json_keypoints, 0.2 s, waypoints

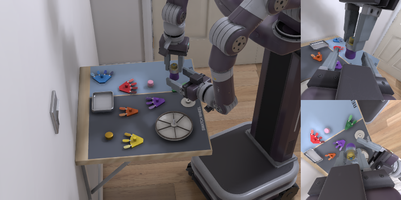R 389 -3 175, -1 0 -100, -75 66 0, 36. L 384 12 137, 27 -95 -13, -96 -27 0, 70. Base. Camera 990 1103 1244, -30 -65 -70, -90 44 -3
{"right": {"points": [390.1, -2.7, 294.9, 410.6, -21.7, 174.8, 368.2, 15.2, 174.9]}, "left": {"points": [352.2, 126.9, 152.7, 340.8, 0.3, 136.5, 427.5, 24.5, 136.6]}, "base": [0.0, 0.0, 0.000]}

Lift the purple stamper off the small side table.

{"right": {"points": [390.2, -3.0, 295.0, 406.8, -18.5, 175.0, 372.2, 11.5, 175.0]}, "left": {"points": [356.4, 107.6, 149.9, 345.3, -19.0, 133.6, 431.9, 5.4, 133.8]}}
